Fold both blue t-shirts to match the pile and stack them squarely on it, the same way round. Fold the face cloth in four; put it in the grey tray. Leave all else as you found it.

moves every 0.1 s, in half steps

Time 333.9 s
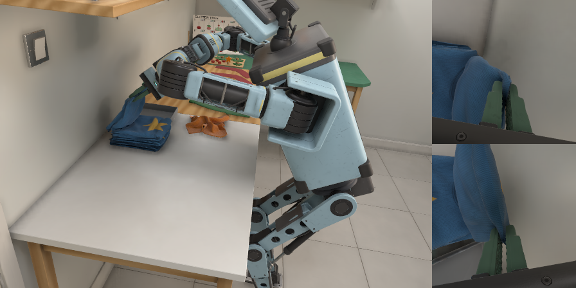C529 R435626580421559484439421511007e528583647 L429625546420560497440421511007e477578472

R537534494501500506500 L537534494501500506500
R535538493501500506500 L537538494501498506500
R535536495501500506500 L535538493501498506500
R535536495501500506500 L537536494501500506500
R535536493501500506500 L537536494501500506500e501512508
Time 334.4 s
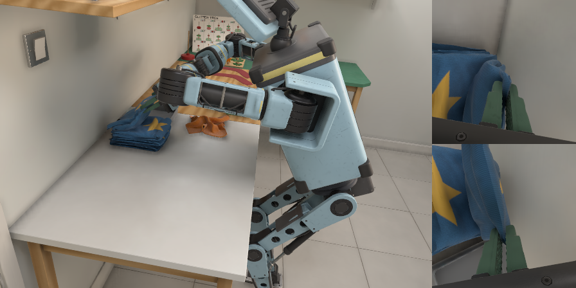C529 R446636578417554485444418510007e532591651 L440636544417556497444417509007e476583472

R531536495501500506500 L531534495501500506500e501514508
R525534496501500506500 L525532496501500506500
R523534497501500506500 L523534495499500504500
R521530497501500506500 L521530497501500506500
R523530497503500507500 L523530497501500506500
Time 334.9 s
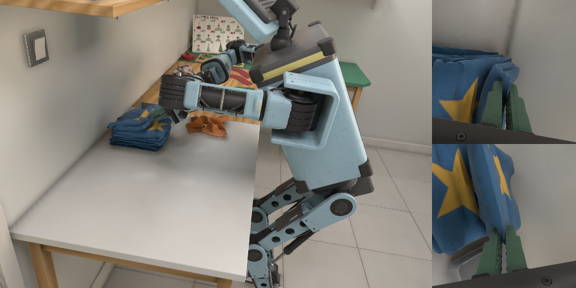C529 R453645577414550485449415510007e534599652 L447644543414551498449414509007e476588474

R521528497503500507500 L521528495501498506500
R512518498 L512518498
hold
hold
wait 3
L498498498
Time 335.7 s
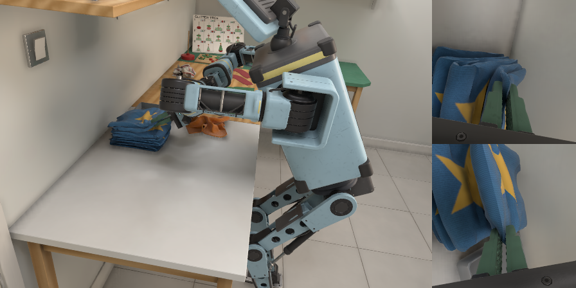C529 R455648576413548486451413509007e536602652 L449648543413549497451413508007e477591476

hold
hold
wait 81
R504506499500500502500 L504506499500500502500
R508512499 L506512499501500504500
R508514499501500504500 L508514499
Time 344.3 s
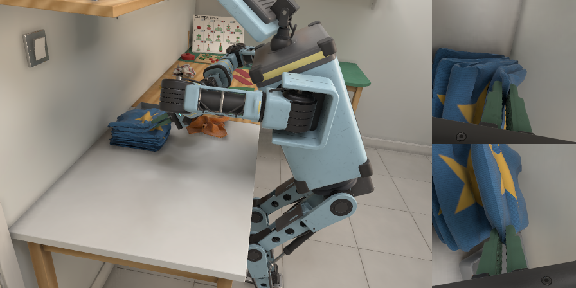C529 R456649576413547486451413509007e536604652 L450649542412548498452413508007e477592476

R508514499 L508514499502500502500
R508514499500500502500 L510514498499500504500
R508512499499500504500e502504500 L509514497499500504500
Re500502500 L504508499
L502502500
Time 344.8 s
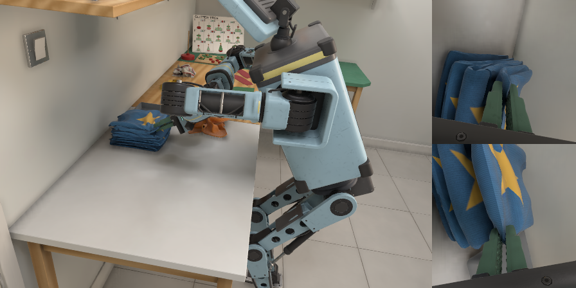C529 R458653576412544486454412509007e537606652 L452652542411546498454412508007e477595477

R500502500
hold
hold
R498496500500500500505 L498498500500500500505
R496494499500500500510 L496496499500500500511
R496494501 L496494499
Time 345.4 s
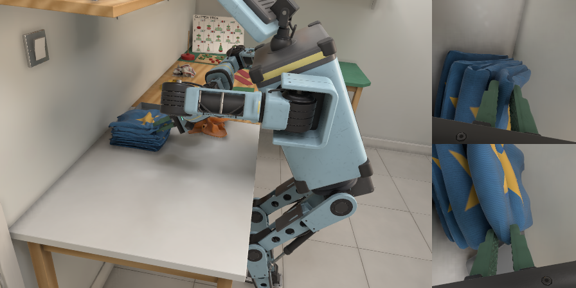C529 R458652576412545486454412509017e536606652 L452652542411546498454412508016e477594477

R498494502500500500509 L496492501500500500508e500488502
R498492502 L496492501
R498492500 L500494502
R506496499 L509498497
R517498497 L517498497
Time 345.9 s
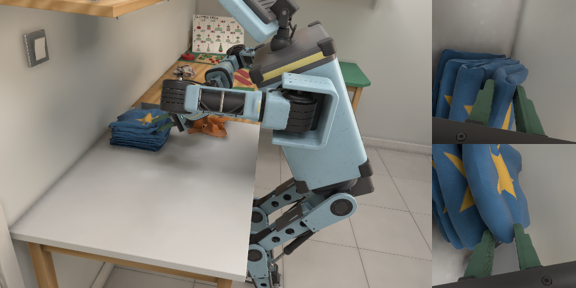C529 R458651576412545486454412509026e537605652 L451650542411546498454412508026e477593477

R523498495 L523498495
R525498496 L525498496
R525500496 L525498496
R525500496 L525498496
R527498496501500496500 L527498496501500496500
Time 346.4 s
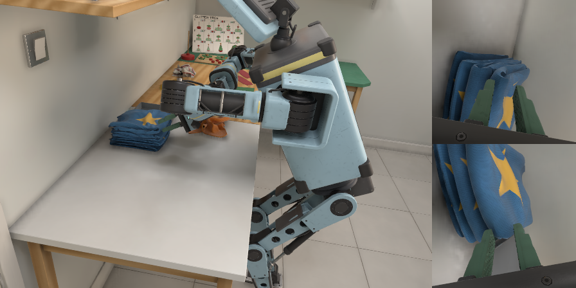C529 R464650575412545486454412509026e539606653 L458649541411546498454412508026e477593478

R531494495499500492500 L531496495499500492500
R533492493500500490500e503486505 L533492493497500491500e500490502
R533492493498500490500e501484504 L533490495498500490500e501476508
R531486495497500483500 L529484496497500483500e501458506
R529480496496500475500 L527480494495500477500e500450498
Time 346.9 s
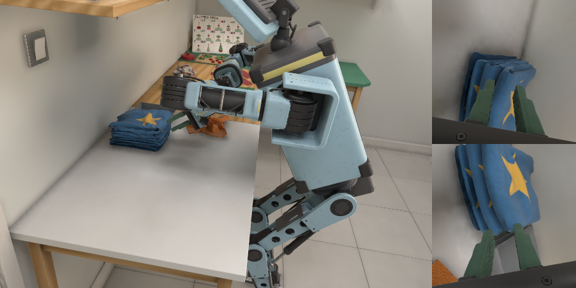C529 R472649573416552485447416510026e540602654 L466648540415553497447416509026e477589478

R527474496496500473500 L525474494496500473500e501446492
R527476494496500471500 L527474494496500471500e502446488
R527474494496500471500 L527474496494500471500e503450490
R525476496496500475500 L525476496494500475500e502462488
R516486498497500483500 L514484498497500483500
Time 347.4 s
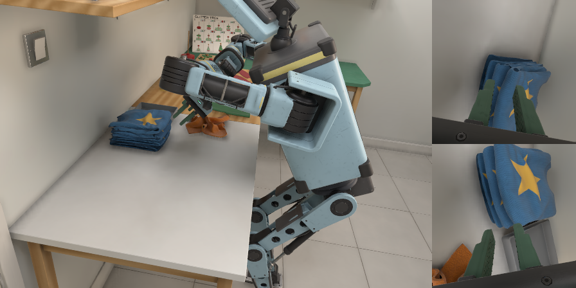C529 R480641572432571483426434513026e539592655 L474640538433574494426434513026e478576476

R506494499 L506494499
hold
hold
R510490526504502486504 L498516510504504499491
R521480550510506473509 L499532520510508500483
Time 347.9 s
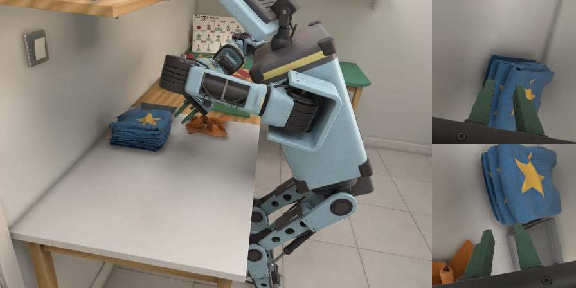C529 R481640574437576483422439514031e541589656 L474641539435576496424436514021e478576475

R525474561511510467500 L500540524512510500500
R527476559511510465505 L500540526512510498492
R527476559511510465500 L500540524512510498500
R529474559509508465500 L500538524510510498500
R534478556507506467500 L496544526506506499500
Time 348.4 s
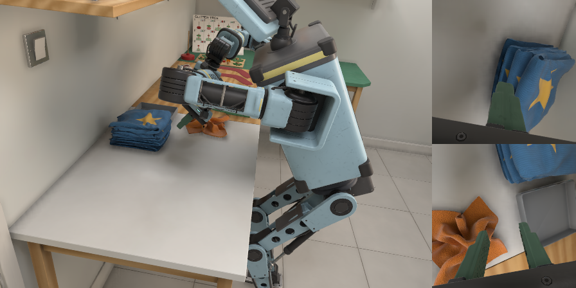C529 R488633590462593496408464516040e548581659 L474651545436577510425436514000e477584475

R539484550505502468500 L493550529e503530523
R539486549503502468500e525488508 L493554531e507530533
R539484549503502466500 L493554531
R539484547503502468500 L491552529
R538486542503500470500 L490550527
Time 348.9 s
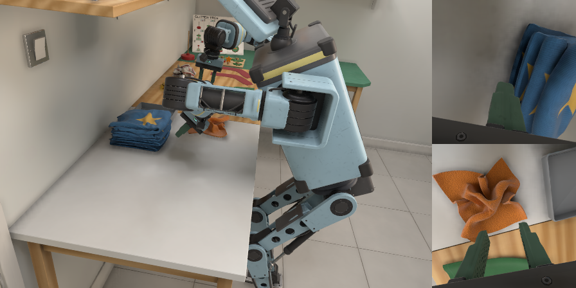C529 R499628603491600499402492517040e555579662 L472665553436576511425435513000e479593483

R522490528501500480500 L483532520
R507496509 L474512510
L477502503
L484500502
L488498502
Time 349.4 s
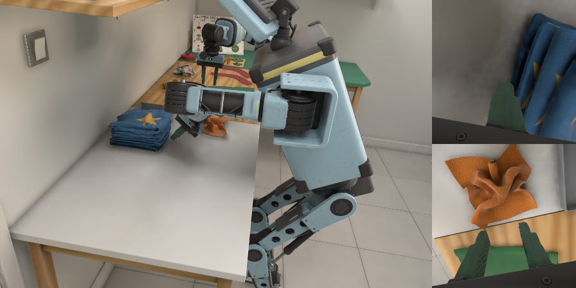C529 R502627607500600500402500517040e556579662 L468670556436576511425436514000e479596484

L488500502
L488500502
L490500502
L490500502
L488500502
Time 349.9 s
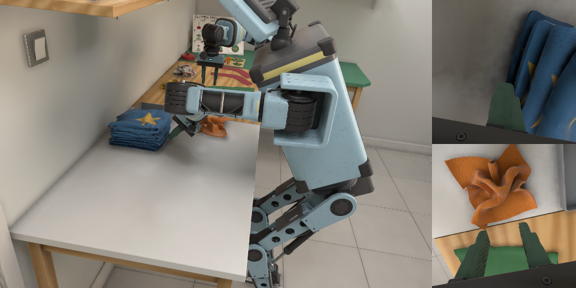C529 R502627607500600500402500517040e556579662 L464670557436576511425436514000e479596483

L488500502
L488500500e500492502
hold
L496498501
hold
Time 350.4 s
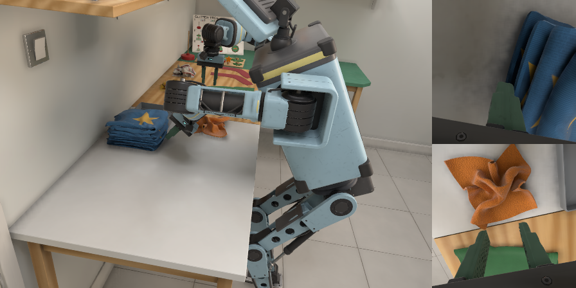C529 R502627607500600500402500517040e556579662 L462670557436576511425436514000e479595484

hold
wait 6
L517492493501500496500
L534484487499500492500
L543482486498500490500
R498502498 L539482486498500490510
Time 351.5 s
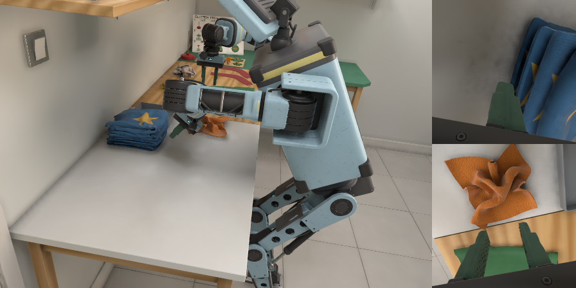C529 R502627607500600500402500517040e556579662 L466667555439579511422438514000e478594482

R487506482500498498500 L523476479500494484507
R475510464500496498497 L509470471502486476500
R469512455501496496500 L503468468500484472504
R469514455501496496500e445490475 L503468468500484472509
R471514455498494498500e446490471 L503466468500484472500e494480463
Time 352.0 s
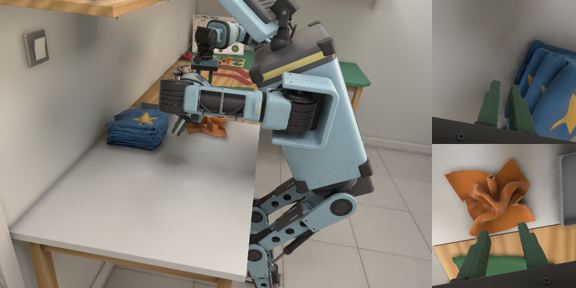C529 R496630598503600500401503514037e544577657 L471659548457590505410457505013e476590473

R471512455498494498497e450494472 L501466468502484472504
R469512455498494498500 L501466470502484474500
R469514455501494496500 L503468470500484472504
R469514455 L503466470500484472500
R469512455498496498497 L503464468500484472505
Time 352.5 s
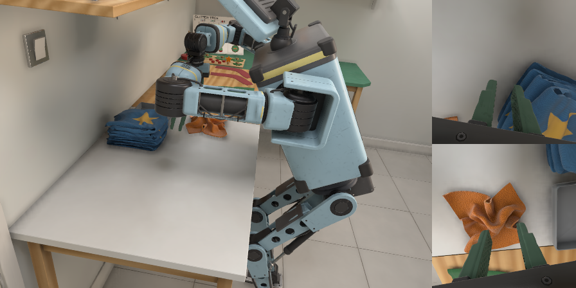C529 R488633587506600500401506509034e530577648 L472651540479598502403479491021e475587462

R471512455498494498500 L503464468502484474500
R471512455500494498500 L503464470502484474504
R469512455500494498500e458498459 L503464470500484472500
R472512459499496496500e463496462 L502466474500486474500
R482508475498498498500e478498474 L502480484500492484500
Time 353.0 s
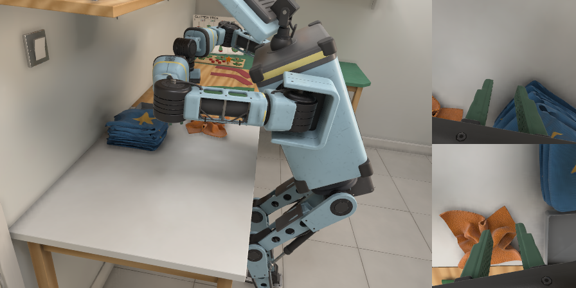C529 R479637574509600500400509504031e519577638 L472640532506600502403506476030e475586454

Re493500493
hold
L500500500
B499500500
B492498500
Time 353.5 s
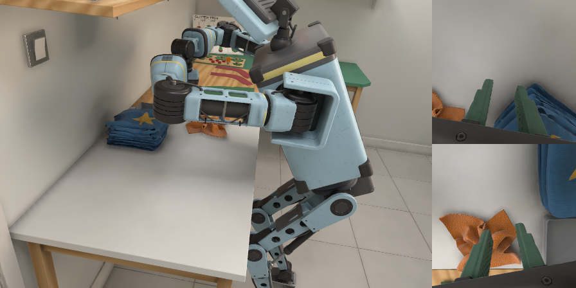C529 R479637573509600499400509504031e518577637 L473639531508600502404509475030e475586453

B478495500
B463492500
B451489501
B445487501
B445487500
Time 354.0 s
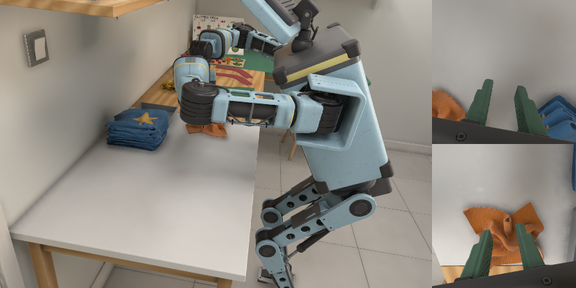C529 R499637573509600499400509504031e538577638 L493639531508600502404509474030e496586454

B452489500
B463491500
B477494500
hold
B500496500
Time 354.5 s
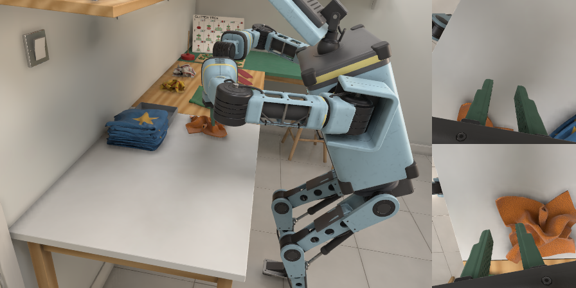C529 R518637575508600499400508504031e556577639 L512639533508600502404508475030e514586455

B502491500
B501484500
B500479500
B499474500
B499470500
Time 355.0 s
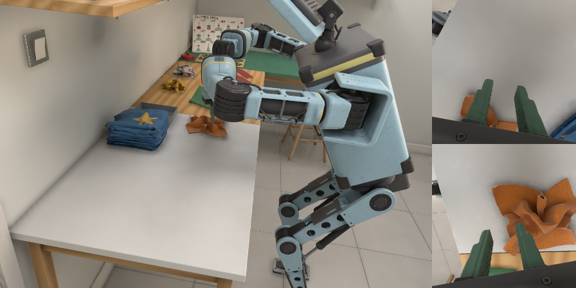C529 R518637582509600499400509504031e557577648 L512639540508600502404508475030e515586464

B500467500
B500465500
B500464500
B500464500
B500466500
